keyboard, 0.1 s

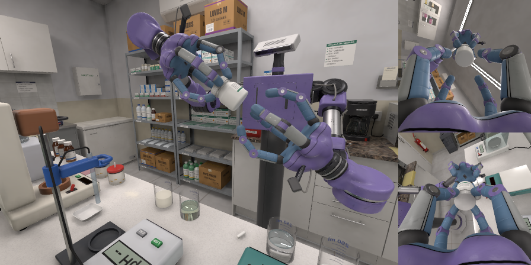R 49 -9 479, 75 57 -34, -63 77 -8, 46, tips 0 -31 178, 33 0 178, 0 35 178, -33 0 179. L 140 63 438, -74 -57 34, -25 -23 -94, 88, tips 0 54 179, 54 0 179, 0 -54 179, -54 0 179. Camera 446, -1 24 97, 100 3 0

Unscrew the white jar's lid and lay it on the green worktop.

R> x15 L> x1
